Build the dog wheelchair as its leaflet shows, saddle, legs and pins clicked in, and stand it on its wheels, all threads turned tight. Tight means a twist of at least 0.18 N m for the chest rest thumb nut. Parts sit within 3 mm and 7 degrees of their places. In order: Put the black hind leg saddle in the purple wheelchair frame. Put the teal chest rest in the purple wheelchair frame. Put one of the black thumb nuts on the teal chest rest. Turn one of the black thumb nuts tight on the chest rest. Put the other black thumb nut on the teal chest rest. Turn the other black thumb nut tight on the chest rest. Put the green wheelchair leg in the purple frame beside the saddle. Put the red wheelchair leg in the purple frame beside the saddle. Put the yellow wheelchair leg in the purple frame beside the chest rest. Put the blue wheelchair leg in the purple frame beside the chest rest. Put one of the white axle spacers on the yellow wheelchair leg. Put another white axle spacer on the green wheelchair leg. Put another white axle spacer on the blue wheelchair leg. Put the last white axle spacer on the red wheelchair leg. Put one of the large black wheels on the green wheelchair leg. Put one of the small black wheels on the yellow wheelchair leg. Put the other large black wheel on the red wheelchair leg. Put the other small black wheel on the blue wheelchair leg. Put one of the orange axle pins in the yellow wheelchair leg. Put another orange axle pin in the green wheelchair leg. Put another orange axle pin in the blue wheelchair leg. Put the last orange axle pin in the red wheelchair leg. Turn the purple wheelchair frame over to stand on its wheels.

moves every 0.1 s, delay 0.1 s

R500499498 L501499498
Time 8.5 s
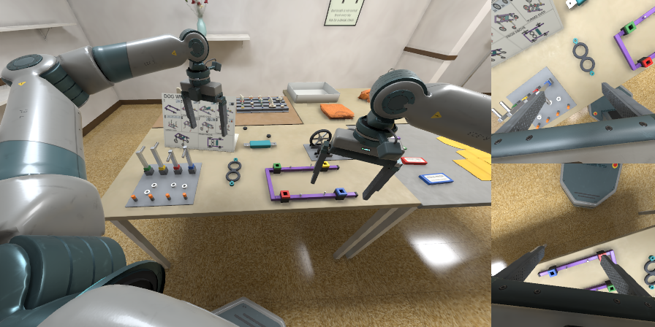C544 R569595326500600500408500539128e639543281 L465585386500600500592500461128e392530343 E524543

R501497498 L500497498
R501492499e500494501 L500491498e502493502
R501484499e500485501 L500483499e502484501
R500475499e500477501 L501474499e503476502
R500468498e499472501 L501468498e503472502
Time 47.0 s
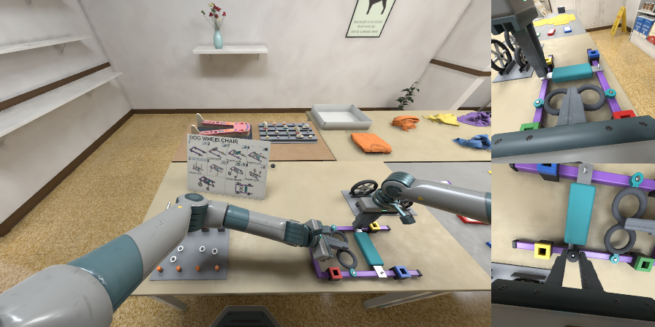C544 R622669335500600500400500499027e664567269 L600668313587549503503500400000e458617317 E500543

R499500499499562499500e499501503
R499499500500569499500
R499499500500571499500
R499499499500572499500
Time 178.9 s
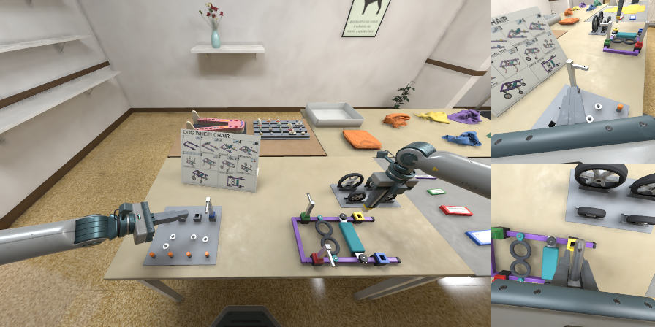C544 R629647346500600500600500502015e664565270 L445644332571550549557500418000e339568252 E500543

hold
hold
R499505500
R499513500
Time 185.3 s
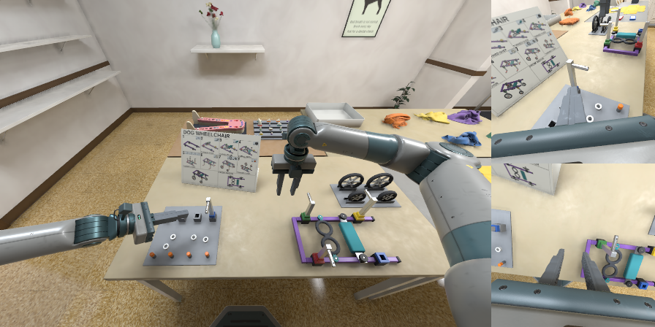C544 R532627345501600500600499503040e612570329 L445644331571550549557500418000e340568251 E500543

R421498499
R421498499
R422498499
R422498499
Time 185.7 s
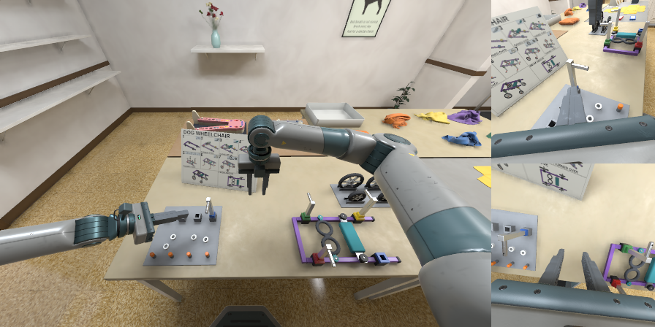C544 R509627345500600500600500503040e592571336 L445644331571550549557500418000e340568251 E500543

R422498500
R424499500
R431505500
R442511499
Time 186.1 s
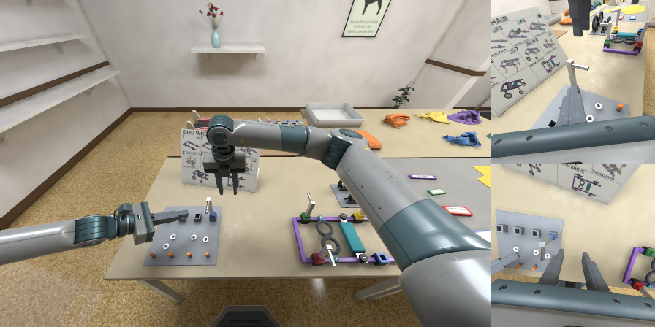C544 R482627345501600500600499503040e566570340 L446644331571550549557500418000e340568251 E500543

R459515499
R474515499
R488511500
hold
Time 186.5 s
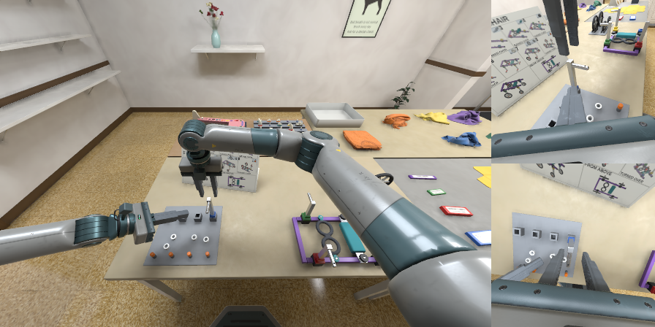C544 R466631344501600500600499503040e550572339 L446644331571550549557500418000e341568252 E500543

hold
hold
hold
hold
hold
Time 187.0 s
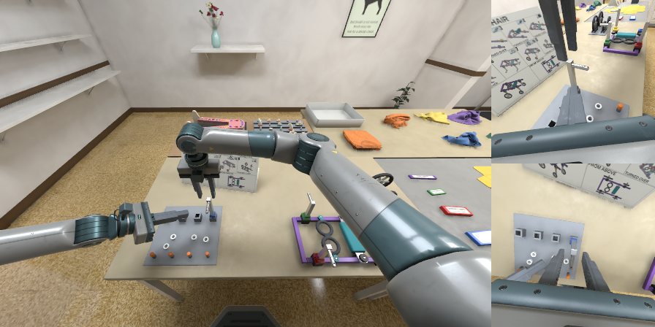C544 R464633344500600500600500503040e549573338 L446644331571550549557500418000e340568252 E500543

R503499499
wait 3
R501499499
hold
hold
R501507499
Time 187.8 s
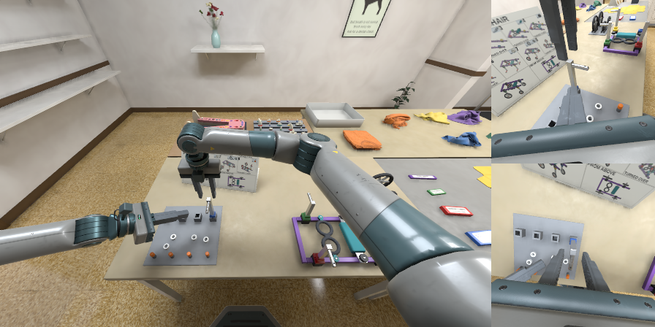C544 R465633344500600500600500503040e550573338 L446644331571550549557500418000e340568252 E500543

R501517499499500500500
R501532499
R501544499
R501553499
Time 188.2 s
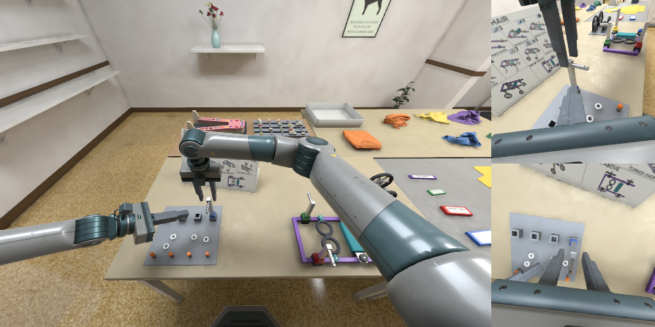C544 R464640345500600499600500503040e549576338 L446644331571550549557500418000e340568252 E500543

R501556499
R501552499
R501545498
R501532499
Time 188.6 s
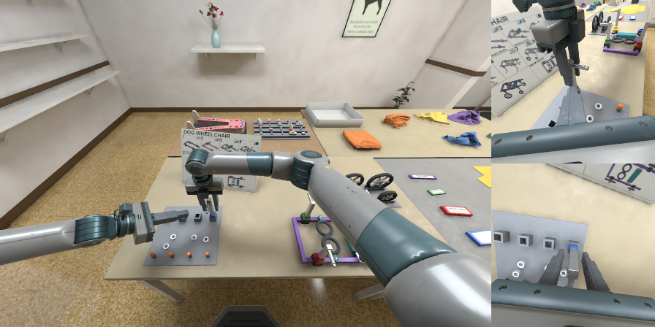C544 R464658344500600499600500503040e549586335 L446644331571550549557500418000e340568252 E500543

R501520498
R501509499
R501503499
hold
